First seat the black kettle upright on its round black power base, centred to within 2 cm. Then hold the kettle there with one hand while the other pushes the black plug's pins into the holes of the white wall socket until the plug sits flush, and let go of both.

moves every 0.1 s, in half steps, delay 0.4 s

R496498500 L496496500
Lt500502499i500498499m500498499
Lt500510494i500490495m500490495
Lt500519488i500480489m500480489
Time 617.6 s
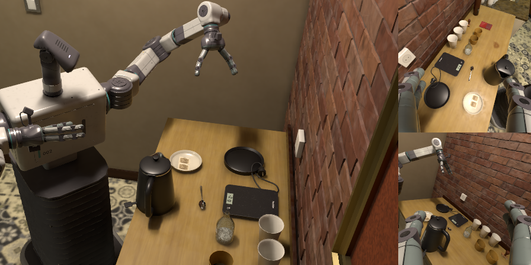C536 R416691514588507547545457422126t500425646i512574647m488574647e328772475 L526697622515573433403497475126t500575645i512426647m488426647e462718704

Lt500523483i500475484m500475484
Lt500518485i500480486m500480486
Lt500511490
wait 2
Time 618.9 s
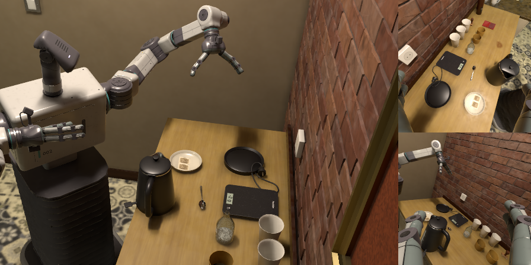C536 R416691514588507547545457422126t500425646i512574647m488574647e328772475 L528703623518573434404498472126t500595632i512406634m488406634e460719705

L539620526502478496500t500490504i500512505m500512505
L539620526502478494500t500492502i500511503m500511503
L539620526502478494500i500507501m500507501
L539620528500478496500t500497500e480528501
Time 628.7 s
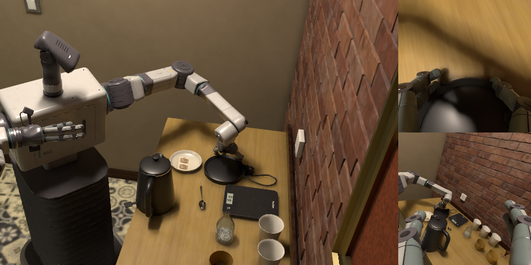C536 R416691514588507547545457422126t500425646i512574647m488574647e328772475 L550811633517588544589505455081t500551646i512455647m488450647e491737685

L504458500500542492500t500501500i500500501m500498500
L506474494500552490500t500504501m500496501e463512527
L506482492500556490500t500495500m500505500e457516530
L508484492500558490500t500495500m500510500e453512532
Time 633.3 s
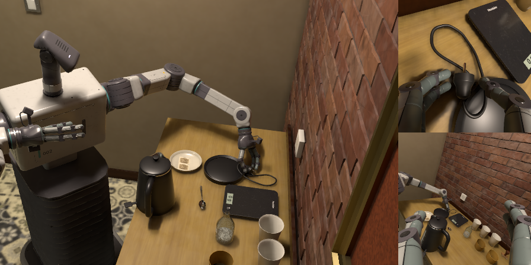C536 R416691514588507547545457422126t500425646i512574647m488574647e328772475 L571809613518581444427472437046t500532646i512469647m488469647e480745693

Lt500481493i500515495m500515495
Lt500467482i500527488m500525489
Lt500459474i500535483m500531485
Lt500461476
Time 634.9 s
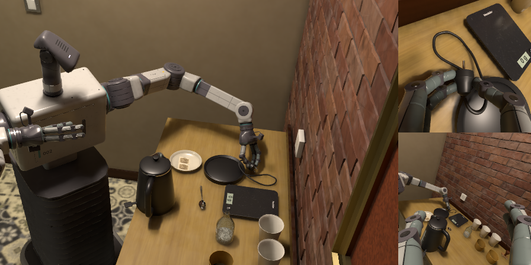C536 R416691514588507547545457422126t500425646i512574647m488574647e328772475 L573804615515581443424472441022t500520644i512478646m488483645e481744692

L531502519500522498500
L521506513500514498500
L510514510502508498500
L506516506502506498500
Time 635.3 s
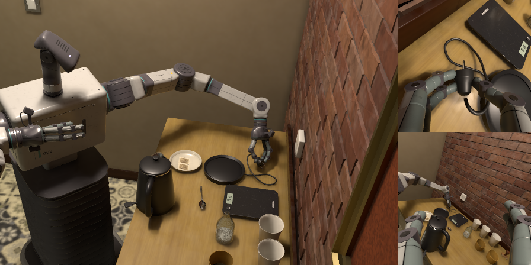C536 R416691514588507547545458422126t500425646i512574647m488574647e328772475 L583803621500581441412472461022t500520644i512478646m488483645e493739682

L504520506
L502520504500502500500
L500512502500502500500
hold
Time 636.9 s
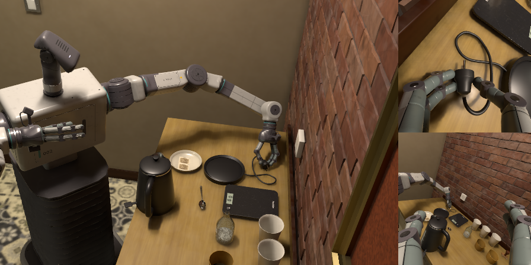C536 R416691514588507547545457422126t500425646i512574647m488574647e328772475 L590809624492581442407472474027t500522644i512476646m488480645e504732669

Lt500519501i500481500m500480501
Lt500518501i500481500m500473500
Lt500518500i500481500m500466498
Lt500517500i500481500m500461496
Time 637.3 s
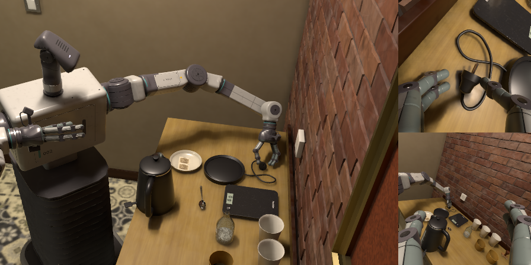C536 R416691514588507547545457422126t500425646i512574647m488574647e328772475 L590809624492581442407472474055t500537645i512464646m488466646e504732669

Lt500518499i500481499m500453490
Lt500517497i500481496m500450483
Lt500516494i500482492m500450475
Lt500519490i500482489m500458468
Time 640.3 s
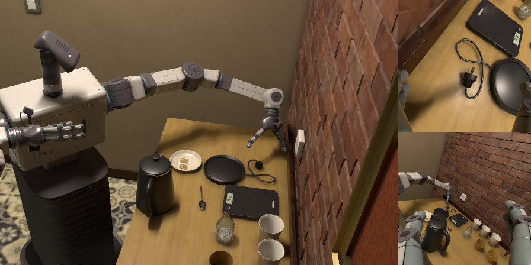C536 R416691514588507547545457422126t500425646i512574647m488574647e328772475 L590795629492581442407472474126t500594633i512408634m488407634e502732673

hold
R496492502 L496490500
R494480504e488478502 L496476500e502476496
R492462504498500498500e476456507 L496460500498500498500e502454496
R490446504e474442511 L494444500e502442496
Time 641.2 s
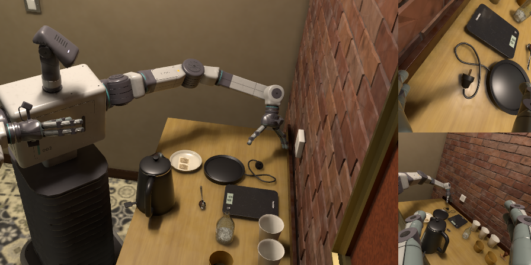C536 R415685514588507547545456422126t500425646i512574647m488574647e325767475 L590790629493580441407473474126t500594633i512408634m488407634e501728674

R498460498e488456512 L496458500e502464492
R496458500e488454512 L496458502e502470492
R496462500e486456513 L494466500e504474488
R500468496502500500500e485462515 L496474500502500502500e505478484
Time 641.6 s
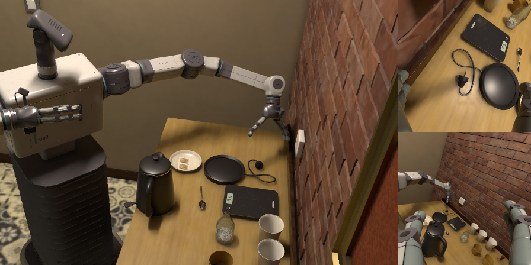C536 R415675515588507547545456422126t500425646i512574647m488574647e322755477 L590779629493580441407473474126t500594633i512408634m488407634e501717674

Re486476513 Le505490486
hold
R498502498
hold
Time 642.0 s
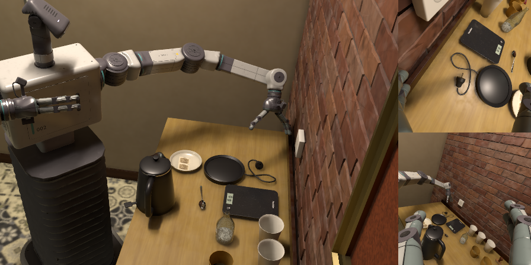C536 R415667515588507547545456422126t500425646i512574647m488574647e319745479 L590771629493580441407473474126t500594633i512408634m488407634e501710673

hold
L490490500502488508500t500499500i500500501m500501500
L484488499503474518500
L480484495503458530500i500501500
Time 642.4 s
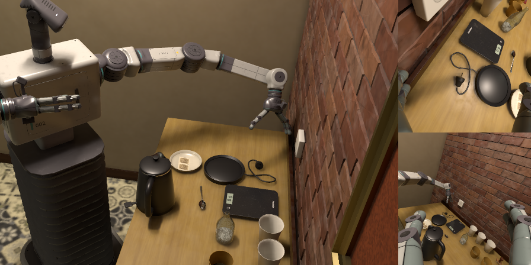C536 R416667514588507547545457422126t500425646i512574647m488574647e317743481 L590771629492581442407472474126t500594633i512408634m488407634e501709671

L476482493504446540500i500501500
L470480489504434550500
L468480489506428554500
L466478489506424558500
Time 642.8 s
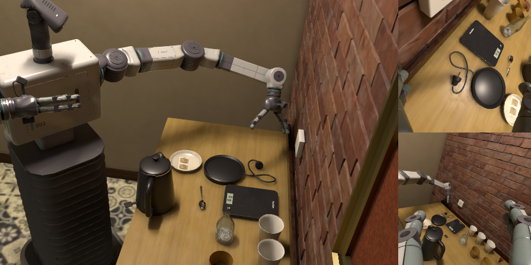C536 R416666514588507547545457422126t500425646i512574647m488574647e317743481 L588770629492581442414465463126t500593633i512407635m488408634e500707673

L464478489506420560500
L461478487506422560500
L459480488506424558500
L455482486506424558500
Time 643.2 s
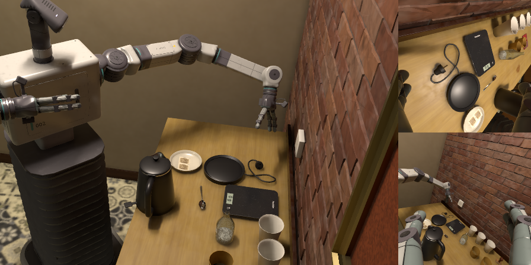C536 R416666514588507547545457422126t500425646i512574647m488574647e317743481 L583767626492580441457443429126t500593633i512408635m488408635e497703679

L449484482506422560500
L443486480506424562500
L439488480504424562500
L437490478504424562500
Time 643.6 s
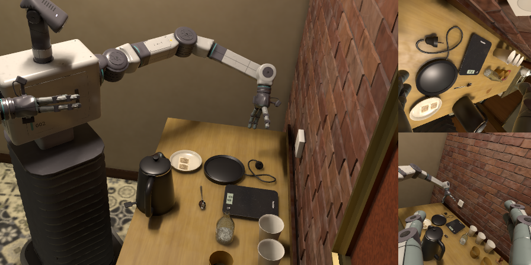C536 R416666514588507547545457422126t500425646i512574647m488574647e317743481 L575763624491579440526443422126t500593633i512408635m488408635e492698686

L437490478506426562500
L437490478506426564500
L435492479506424564500
L431494477506424564500
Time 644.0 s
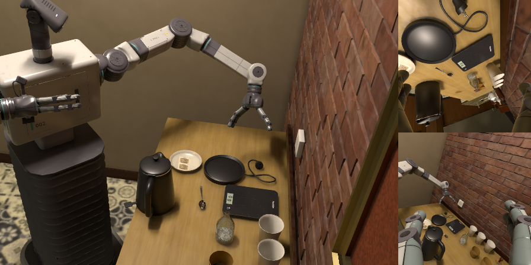C536 R416666514588507547545457422126t500425646i512574647m488574647e317743481 L564761619491578438583471452126t500593633i512408635m488408635e486690692

L425498475506426564500
L421502473506428564500
L421504471507428566500
L419504471507428568500
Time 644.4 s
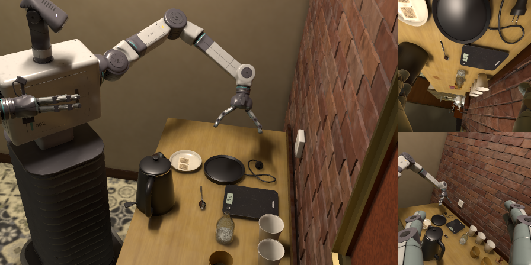C536 R416666514588507547545457422126t500425646i512574647m488574647e317743481 L551760615490577436599515502126t500593633i512408635m488408635e480682695

L419506473507430566500
L417508471507430566500
L417508471507432566500e486466493
L413508469509430568500
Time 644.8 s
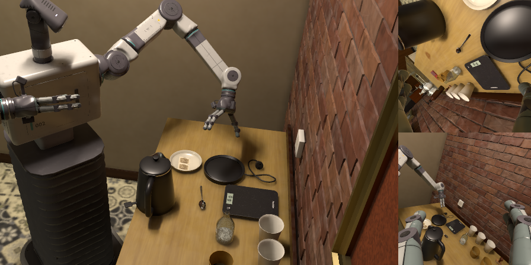C536 R416666514588507547545457422126t500425646i512574647m488574647e317743481 L535761609489575435568554550126t500593633i512408635m488408635e475672696

L411510469509432568500
L405516466509432570500
L403518464511434570500
L401518466511434570500
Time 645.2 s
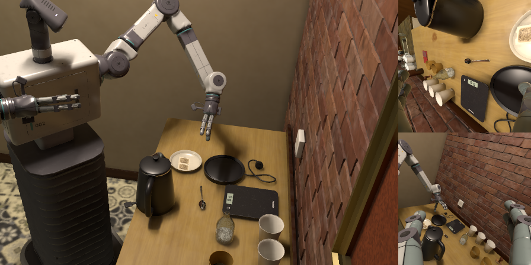C536 R416666514588507547545457422126t500425646i512574647m488574647e317743481 L518763603487572432504569573126t500593633i512408635m488408635e471663694

L405516468509436568500
L415514471508444560500e499532524
L429512477508454550500e490568550
L443510482506462540500e486576555
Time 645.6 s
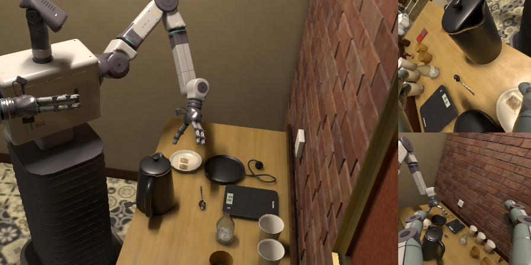C536 R416666514588507547545457422126t500425646i512574647m488574647e317743481 L499767595485570431439549563126t500593633i512408635m488408635e470657690

L455508486503470532500e491562538
L472502491503482522500e497538520
L486500495502492510500
hold
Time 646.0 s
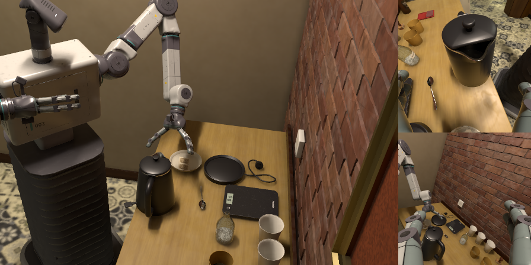C536 R416666514588507547545457422126t500425646i512574647m488574647e317743481 L482771589484568428407513533126t500593633i512408635m488408635e469663695

hold
hold
hold
hold
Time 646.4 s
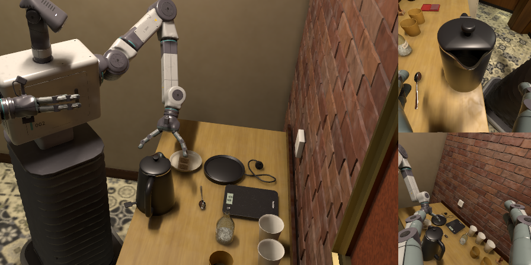C536 R416666514588507547545457422126t500425646i512574647m488574647e317743481 L478772587484567428402500522126t500593633i512408635m488408635e468672701

L500498504
hold
hold
L496498498t500501500m500500501
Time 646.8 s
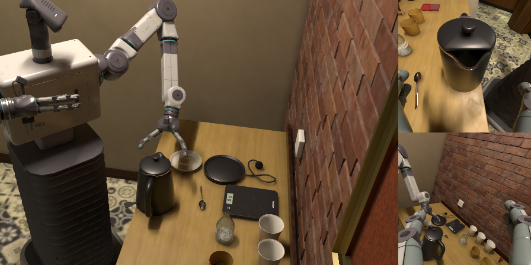C536 R416666514588507547545457422126t500425646i512574647m488574647e317743481 L478772587484567428402500522126t500593633i512408635m488408635e468672701

L493502484t500496503i500505504m500505504
L489504464
L484508449t500494504
L482510439t500496503m500504502
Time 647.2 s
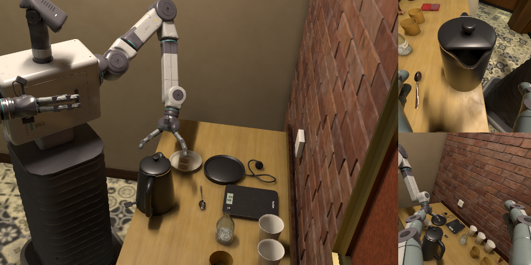C536 R416666514588507547545457422126t500425646i512574647m488574647e317743481 L478772588484567428402500522126t500593633i512408635m488408635e468672701

L484510441500498500500t500483508i500512505m500514506
L486506449t500501500i500501501m500501501
L486504455t500490505i500510505m500508505
L488504460t500507497i500495498m500494498
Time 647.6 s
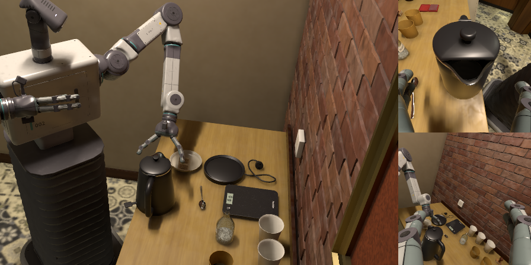C536 R416666514588507547545457422126t500425646i512574647m488574647e317743481 L476774580484567428403500522126t500589636i512413638m488412638e475675697

L493502476m500496498
hold
hold
L496496502
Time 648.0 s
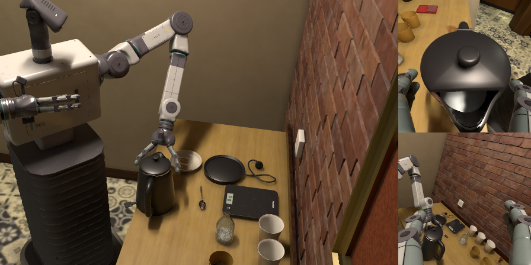C536 R416666514588507547545457422126t500425646i512574647m488574647e317743481 L473776569484567428402500522126t500581641i512419642m488419642e486681690

hold
Lt500496503i500503502m500503502
Lt500494504i500505503m500505503
Lt500494504i500505503m500505503
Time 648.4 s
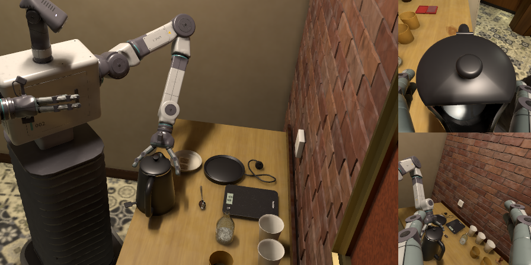C536 R416666514588507547545457422126t500425646i512574647m488574647e317743481 L473776567484567428402500521126t500587638i512414639m488414639e489683687

Lt500494503i500505503m500505503
Lt500495503i500504503m500504503
Li500504502m500504502
Li500504503m500505503
Lt500497502i500505503m500505503
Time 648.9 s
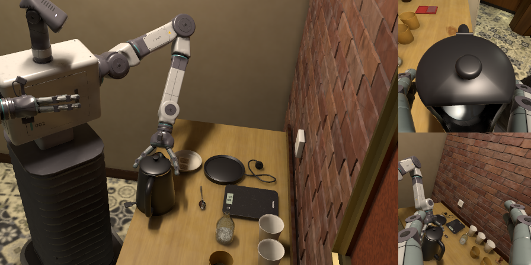C536 R416666514588507547545457422126t500425646i512574647m488574647e317743481 L473776567484567428402500521126t500582642i512418642m488418642e489683687

Lt500497501
Lt500496501i500506501m500505501
Lt500496500i500506500m500506500
Li500505500m500505500
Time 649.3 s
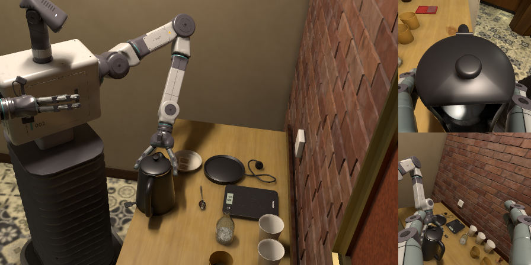C536 R416666514588507547545457422126t500425646i512574647m488574647e317743481 L473776567484567428402500521126t500578644i512422644m488422644e489683687

Lt500497500i500505500m500505500
Lt500496500i500505500m500505500
Lt500496500i500505500m500505500
Li500499500m500499500
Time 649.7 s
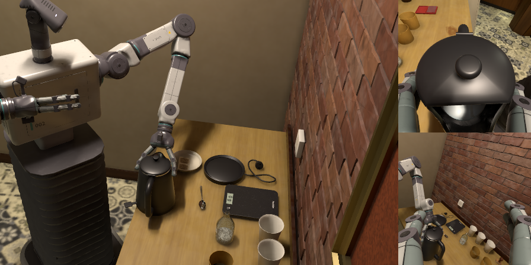C536 R416666514588507547545457422126t500425646i512574647m488574647e317743481 L473776567484567428402500521126t500573646i512429647m488429647e489683687

Lt500482504i500514503m500514503
Lt500461504i500530504m500531504
Lt500446499i500545501m500545501
hold
Lt500446497i500544500m500545500
hold
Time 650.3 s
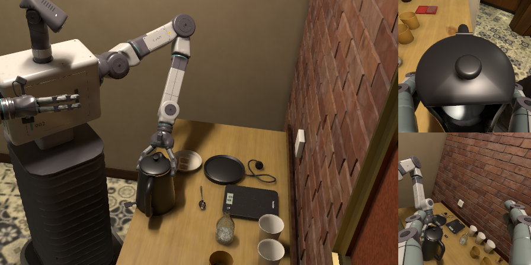C536 R416666514588507547545457422126t500425646i512574647m488574647e317743481 L473776567484567428402500521117t500568646i512434647m488433647e489683687

hold
R508510512502500502500t500503500i500498500m500498500 L506482508500504500500
R523526525502500506500t500508500i500492500m500492500 L517462515500508500500
R540544540502500508500t500512500i500488500m500488500 L531434523498512498500
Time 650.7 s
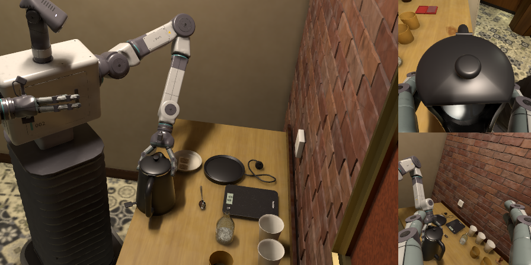C536 R416666514588507547545457422126t500425646i512574647m488574647e317743481 L473776567484567428402500521115t500567647i512435647m488434647e489682687

R550554550504500508500t500511500i500489500m500489500 L541412532498514498500e448422512
R556564556506502510500t500508499i500489499m500489499 L562420544498520498500e452440512
R558568556504502510500t500506500i500489500m500489500 L576444553498526500500e470468505
R562570558504500510500t500505500i500489500m500489500 L588470559498528500500e492482490
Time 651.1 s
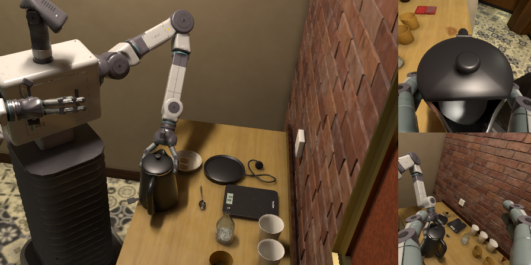C536 R420670517588509547546459421121t500430646i512568647m488568647e317743481 L476772568481568429403499525115t500566647i512435647m488434647e487678687

R564568556506500510500t500506500i500488500m500488500 L592480558498528500500e507488482
R564570558506500512500t500507500i500489500m500489500 L597486562500528500500
R558568556504502512500t500508500i500489500m500489500 L588488559498528500500
R558568558504502510500t500508500i500495500m500495500 L586488561498530500500
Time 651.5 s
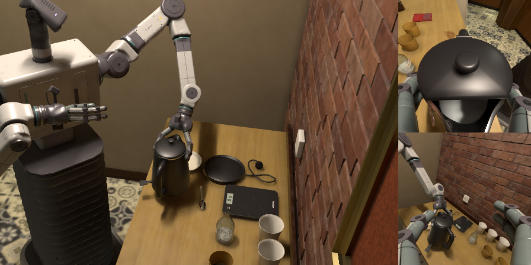C536 R432684528587513547548465419096t500441646i512554647m488554647e322747483 L489760578471567432408500540115t500566647i512435647m488434647e478665690

R558568558506500510500t500509500i500495500m500495500 L588488561498530500500
R558566556506500510500t500509500e551524530 L588490561500528500500
R562570558504500512500t500498500i500499500m500499500e555524534 L592490560500530498500
R560568556504502512500t500510499i500489499m500489499 L588488559500530500500
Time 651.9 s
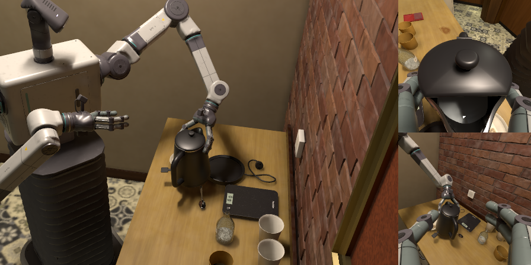C536 R447699540586518547550473418076t500449646i512542647m488542647e330751486 L509760590457567440418500558115t500566647i512435647m488434647e481665686

R560568556504502510500t500502500i500499500m500499500 L586488557500528500500
R554562552504502510500t500504500 L576494551500526500500e539618482
R552560550506500510500t500501500 L568500545500522500500
R554560550506500510500 L545516534500514500500
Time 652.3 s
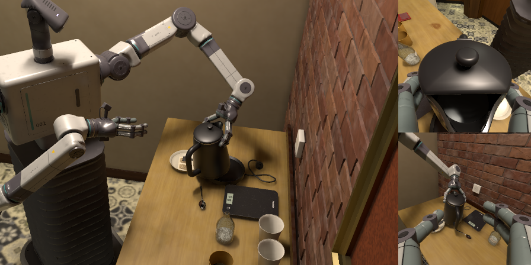C536 R461714552585523548552480417067t500455646i512539647m488539647e340756492 L528760603445567450433500574115t500566647i512435647m488434647e489674682

R560566554504500510500e552518548 L517530519
R560566556504502510500e554518552 L498522506
R558566556506502510500 L492502500
R558566556506502510500
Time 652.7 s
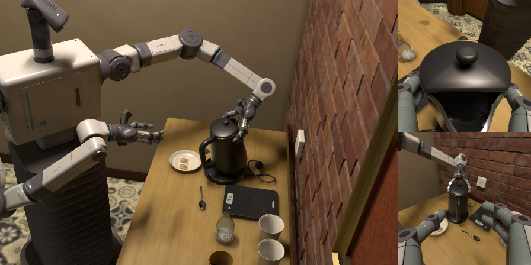C536 R473728563583527548553488416060t500460646i512537647m488537647e349759499 L544761613437567461447500585114t500566647i512435647m488434647e497696679

R562568556504500510500
R564568556504500508500
R562560550502500506500e550498558 L494488502498500502500
R552550540
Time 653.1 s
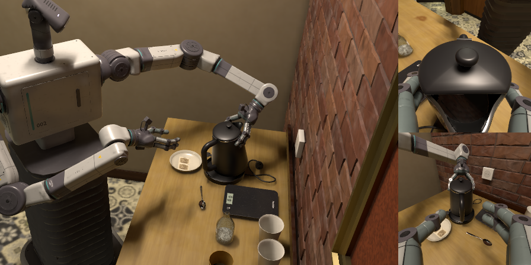C536 R487743575581531549553495415060t500461646i512538647m488538647e359762509 L545767615437567462448500585114t500566647i512435647m488434647e498708677

R539534530
R523518515
R506504506 L492488502
hold
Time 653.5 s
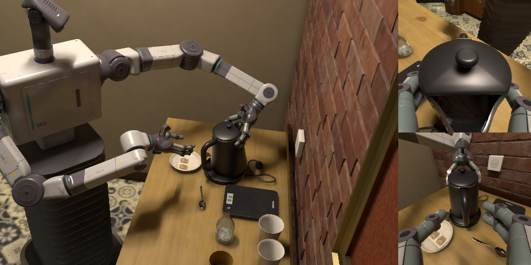C536 R501757586579535550553500415060t500461646i512538647m488538647e369763520 L545767614436567461448500585114t500566647i512435647m488434647e498708677

hold
hold
hold
R494494500
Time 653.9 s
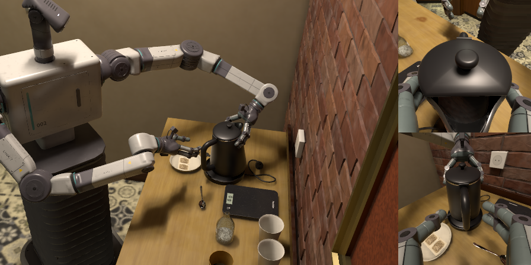C536 R506762589579535550553500415060t500461646i512538647m488538647e374762524 L545767614436567461448500585114t500566647i512435647m488434647e498708677

R492492500
R492492500
Lt500448497m500546500
hold
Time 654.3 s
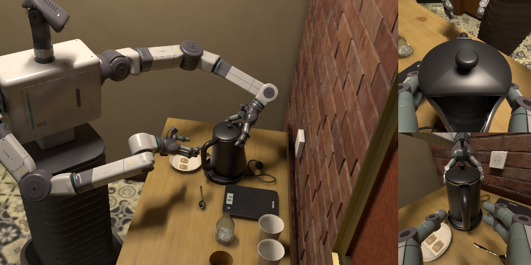C536 R506762589579535550553500415060t500461646i512538647m488538647e374762524 L545767614436567461448500585114t500566647i512435647m488434647e498708677

hold
L490484500
L486478499
L478478493
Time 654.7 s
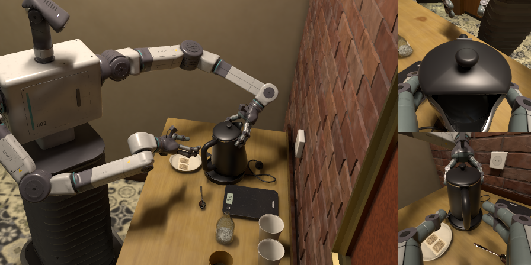C536 R506761589579535550553500415060t500461646i512538647m488538647e373762524 L545767614436567462448500585114t500566647i512435647m488434647e498708677

L470480489
L467488487
L474492489
L482496495
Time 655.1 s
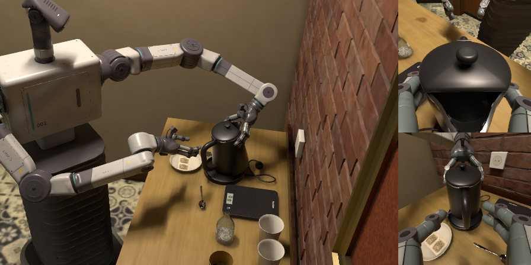C536 R506761589579535550553500415060t500461646i512538647m488538647e373762524 L544766614437567462448500585114t500566647i512436647m488434647e498706677

L490498500
L492496502
L494496502
hold
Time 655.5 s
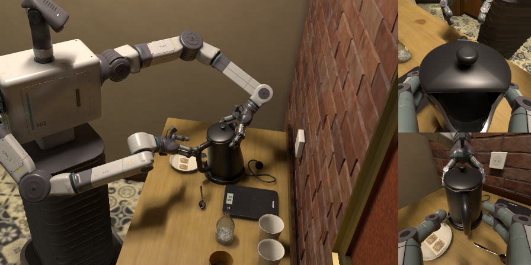C536 R505761589579535550553500415060t500461646i512538647m488538647e373762524 L539766611436567462448500585114t500566647i512436647m488434647e497698678

hold
hold
hold
hold
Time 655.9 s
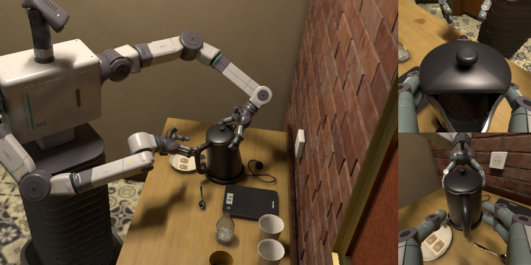C536 R506761589579535550553500415060t500461646i512538647m488538647e373762524 L539768610436567461448500585114t500566647i512436647m488434647e497698678

hold
L492486502
L490484502
hold
